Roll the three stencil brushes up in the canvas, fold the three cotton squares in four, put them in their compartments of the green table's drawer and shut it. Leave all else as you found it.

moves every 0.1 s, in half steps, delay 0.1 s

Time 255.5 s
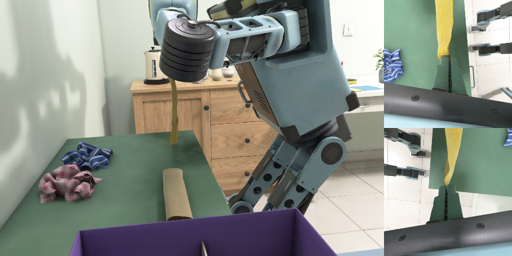C516 R483526550504594466410488458001e480498641 L489527499496594534597511478001e498506411

hold
hold
hold
hold
hold
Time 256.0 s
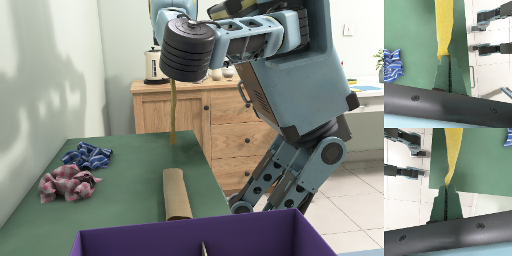C516 R483526550504594466410488458001e480498641 L489527499496594534597512478001e498506411

hold
hold
hold
hold
hold
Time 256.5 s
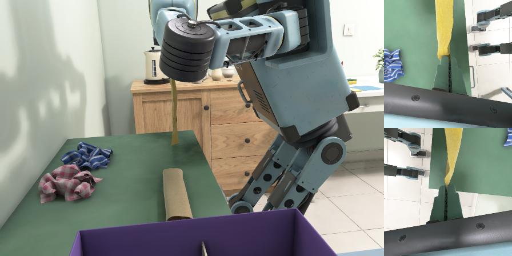C516 R483526550504594466410488458001e480498641 L489527499496594534597511478001e498506411

hold
hold
hold
hold
hold
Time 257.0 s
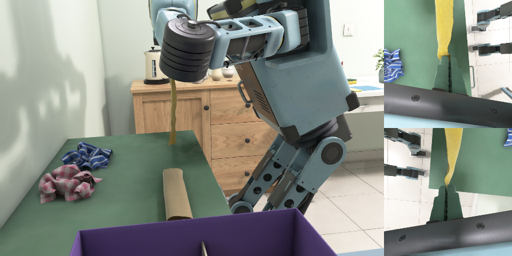C516 R483526550504594466410488458001e480498641 L489527499496594534597511478001e498506411

hold
hold
hold
hold
hold
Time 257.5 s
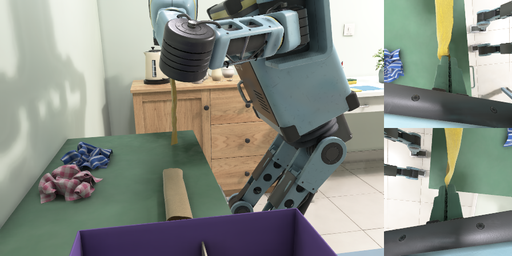C516 R483526550504594466410488458001e480498641 L489527499496594534597511478001e498506411

R511500507503500494500 L512500505499500494500
R523500512505500490500 L523502512497500488500
R527502515505500488500 L527502515497500486500
R527502515507500487500 L527502515497500486500
R525504515508498485500 L525504515495500485500
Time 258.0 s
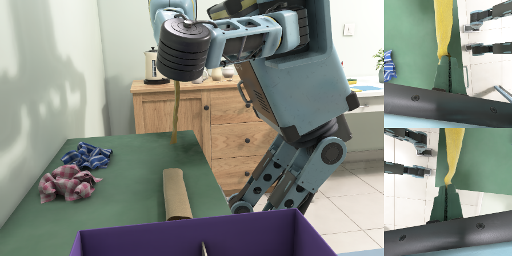C516 R488527552511595469410496458001e481498642 L494527502504595532598503478001e495506414

R523504512507498487500 L523506514495502485500
R523506514507500487500 L523506514495502485500
R521506512507498487500 L521506514495500485500
R513508507 L513508509497500492500
R506508503502500498500 L506510503
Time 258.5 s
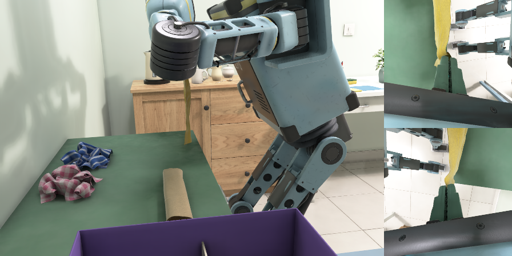C516 R494528556522594476410509457001e481498642 L499528505516595528597490478001e492506419

R502510500 L502510500
R500510500 L500508500
R494514499502500500500 L494512499
R486518499e498502498 L488516497498500500500
R482518498502500500500 L482520496
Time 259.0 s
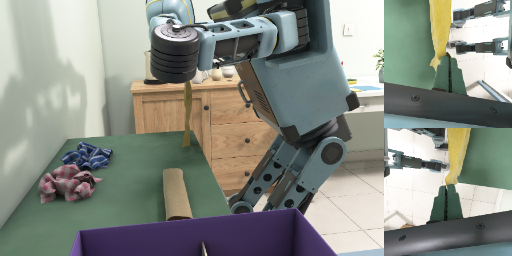C516 R494531556522595477411511457001e481500642 L500531506517594528597489478001e492508419

R480520498502500500500 L480520498498500500500e502504498
R474528497504498502500 L472528497496502502500
R464536496504498502500 L462536496496502504500
R458540496504498502500 L460542496496502502500
R458542496504498502500 L458540496496502502500
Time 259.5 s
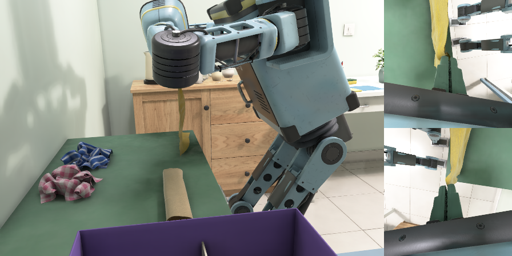C516 R487538555522595480411511456001e480503640 L493538505517595525597489477001e493511419

R458542496504498504500 L460540496494502501500
R460540496504500504500 L460540496494500503500
R460540496506500505500 L458540494496500504500
R458540496506498505500 L458540494496502504500
R458540496 L458540496496502502500
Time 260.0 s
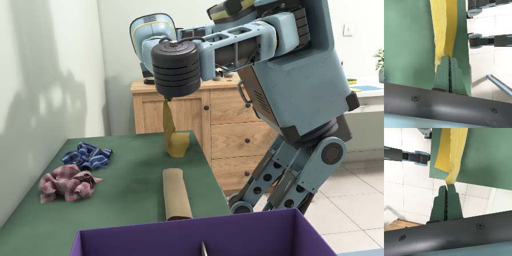C516 R476549554520597484411510455001e478508637 L482549504516597520597489476001e493516420

R460540496504498502500 L460540496496502502500
R460542496504498504500 L460540496496502504500
R458540496504498504500e492508483 L458540496496502504500
R458540496504498504500 L458540494496502502500
R458540496504498504500 L460540494496502502500
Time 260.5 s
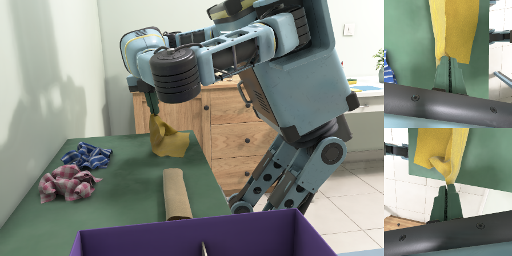C516 R465560553517598488412510454001e476512633 L470560503514598516596490474001e492520423

R460542496506498503500 L460540496494502503500
R462538496504500502500 L462538496
R476522498502500502500 L476524498498500502500
L492508499
hold
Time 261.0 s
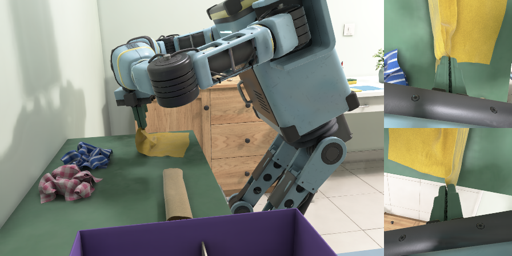C516 R455569552515598491412509453001e474515628 L461570501513598512596491473001e491522427

hold
hold
hold
R524500499502498500500 L514504497498506502500
R547498495504496502500 L527510495498512504500
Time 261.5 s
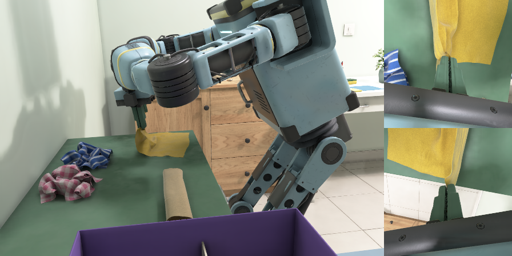C516 R455569551515598491412509453001e474515628 L461570501513598512596491473001e491522427

R557500494 L533516493498516504500
R557502492502496502500 L533516493498516502500e507500487
R555508494504496500500 L533518493498516502500
R551510493504496500500e498502496 L531520493498516502500
R551514493504496502500 L531522493498514504500
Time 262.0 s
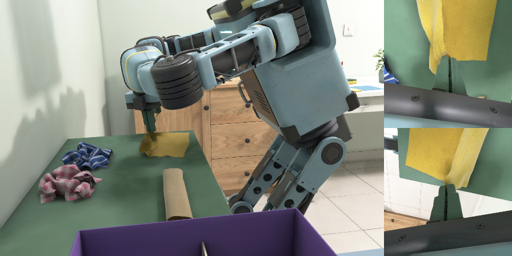C516 R469570550513599494414509450001e475517628 L469574500511599508592493461001e493523424

R549518493502496502500 L529522493498514504500
R547524495502496502500 L527524495498516504500
R545528495504496502500 L525524495498516502500
R541532494504496502500 L523526494498514502500
R539534496504496500500 L523526494498514504500
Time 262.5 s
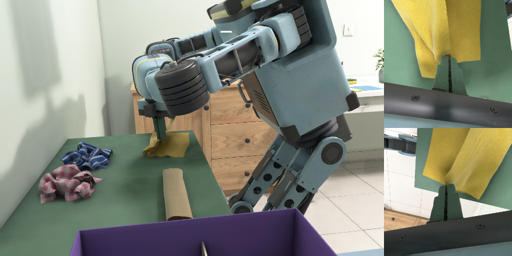C516 R483576548511599498416508447001e474521625 L477581498509599505585495447001e496527421

R535538496502496500500 L521528494498516504500
R532542497502496502500 L519528496498516504500
R530544497504496502500 L516530498498516504500
R524542497504496502500 L514526497498514504500
R512526497502498502500 L508516497498508502500
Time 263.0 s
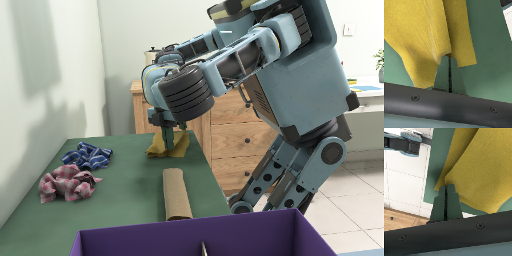C516 R492587547509600501418508444001e476529622 L482588497506600501576497435001e497530421

R504508498
hold
hold
L504500496500500500513
L509498493500500500526
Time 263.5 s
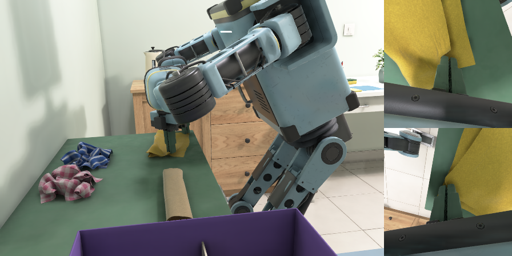C516 R494589547509600501418508444001e476529621 L483589497505600501575497434001e498530421

L513498489
R500500502 L511496491
R501500508 L507484495
R503500514500500500513 L502470498
R506500515 L500452500
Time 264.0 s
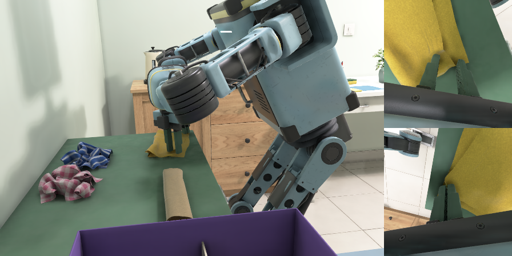C516 R494589547509600501418508444001e476529622 L485588494505600501575497434027e499529419

R511498511500500500521 L500442500
R513496509 L500460500
R511494507 L500486500
R506484505
R502470502e490480499
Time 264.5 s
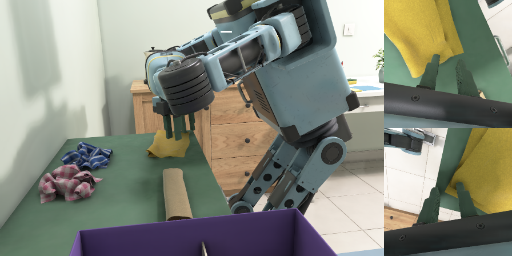C516 R496588551509600501418508444028e477528625 L486578494505600501575497434027e497525418

R500452500e486470499
R500442500
R500460498
R502486500
R500498500
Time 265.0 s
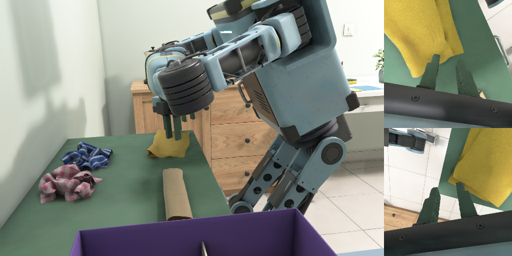C516 R496577551508600501418507444028e475523625 L485578494505600501575497434027e497525418

hold
hold
hold
R488496515500506502511 L498500502500486500500
R479492528500514502521 L496502502500470500500
R476490534500516502500 L496502504498462500500
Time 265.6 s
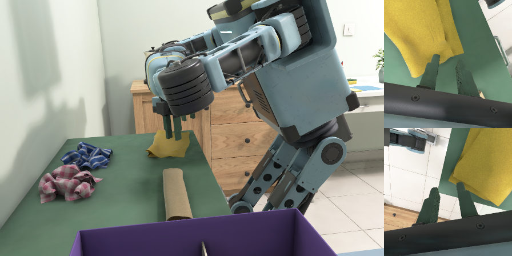C516 R496577552508600501417507445036e475522626 L485578494505600501577496437027e497525418

R476490534500516502510 L496502502498462502500e500500502
R474490534502516504500 L496502502500464502500
R474490534502516504510 L496502502500464500503
R476490534500516502500 L496504502500464500500
R476490534500516502510 L496504502498464500500
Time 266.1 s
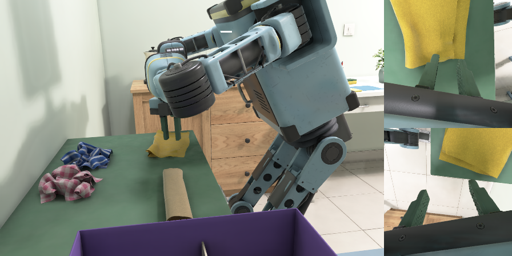C516 R489574561505600500409505458069e480518637 L484578495504600502594496467030e498526419

R476490534500516502500 L496502502498462500500
R474490534502516502510 L496502502500462500500
R474490534502516504500 L496502502500464502500
R474490534500516504511 L496504502498464500500
R476490534500516504500 L496502502498464500500
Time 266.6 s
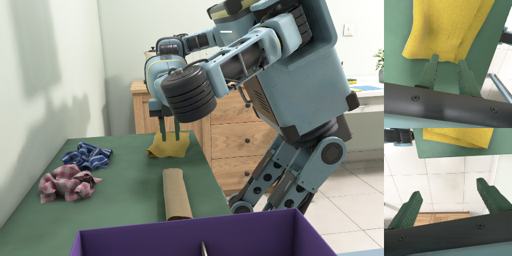C516 R482571570503600500404503473089e487515646 L483579496503600502600497502030e498529419

R476490534500516502510 L496502502500464500500
R474490534502516502500 L496502502500464502500
R477490532502514502500 L496504502498464502500
R486494519500510502500 L496504502498464500500
R495498508 L496502502500464500503
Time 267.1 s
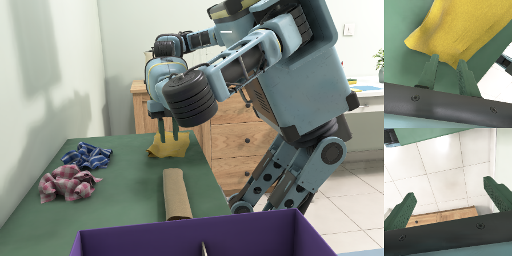C516 R475569579500600500401500487110e493511653 L482580496502600502593497536030e499532420

L496502502500464500500e500502502
L496502502500464500500
L494502503500464500500
L496504502498462500500
L496504502498462502500
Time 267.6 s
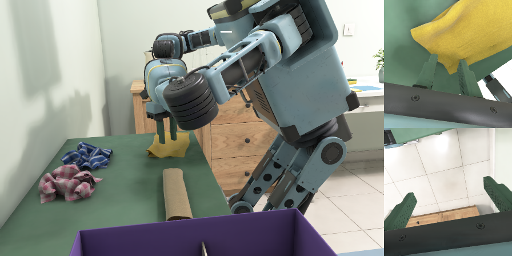C516 R475568580500600500401500489110e494511654 L480580497502600502576497565033e499533421

L496502502500464502500
L496502502500464500500
L496502502498464500500
L496502502498464500500
L496502502500464500503
